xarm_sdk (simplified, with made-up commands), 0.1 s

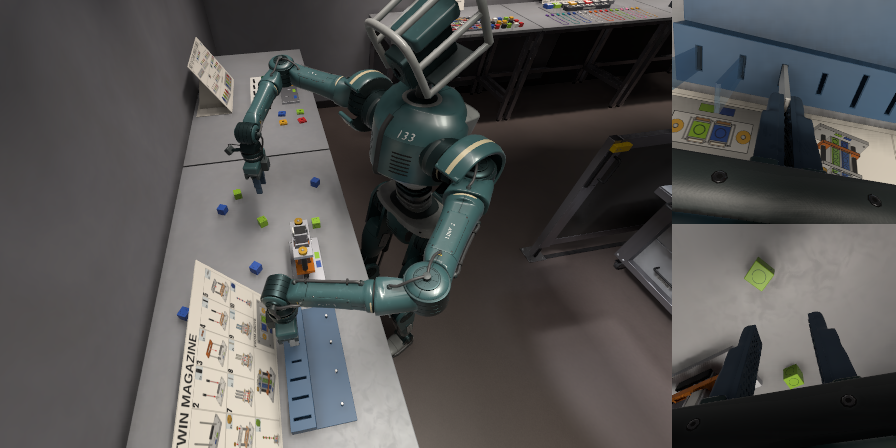R 418 -299 169, -1 0 -100, -57 -82 1, 40. L 552 210 109, -2 0 -100, 35 94 -1, 3. Base. Camera 626 581 919, -33 -58 -74, -86 51 -1
right.set_servo_cartesian([417.7, -298.9, 169.5, 179.6, 0.7, -35.0])
right.set_gripper_position(308)
left.set_servo_cartesian([551.9, 210.4, 109.1, -179.6, -1.1, 159.3])
left.set_gripper_position(24)
base.move(0.0, 0.0, 0.0)

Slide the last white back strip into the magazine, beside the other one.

left.set_servo_cartesian([551.8, 210.3, 114.2, -179.6, -1.1, 159.3])
left.set_gripper_position(0)
base.move(-0.2, 0.1, 0.0)
